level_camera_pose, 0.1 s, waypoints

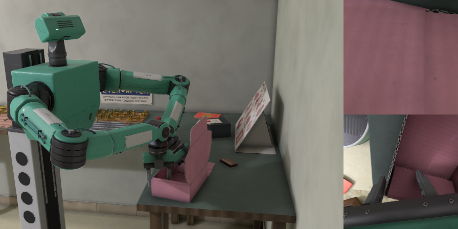R -54 667 1328, 2 100 1, 99 -2 10, 61. L 101 696 1482, 66 71 -25, 36 0 93, 2. Base. Camera 714, 0 29 96, 100 1 0
R486667582502600501599498510061 L525674621566571475536500593002 B500500500

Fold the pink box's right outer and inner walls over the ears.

R487668582503600500600497509061 L525678621564573475537499593000
